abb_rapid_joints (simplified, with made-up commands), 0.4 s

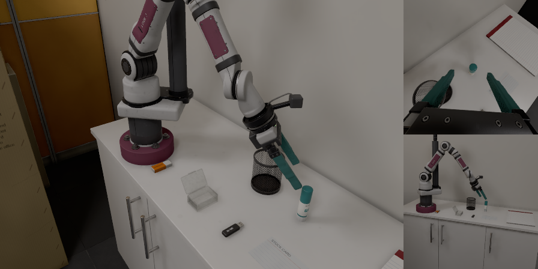R joints -52 28 115 65 24 74, 225 426 136, 2 58 -82, 100 -4 0, 80. Camera 841 306 588, -85 -13 -52, -15 99 0
MoveAbsJ [-52.3,28.3,114.9,65.2,24.2,73.5], v10, fine, tool0;
g_MoveTo 80.0;

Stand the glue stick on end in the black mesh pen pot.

MoveAbsJ [-53.4,34.0,111.2,71.3,22.8,68.7], v80, fine, tool0;
g_MoveTo 52.0;
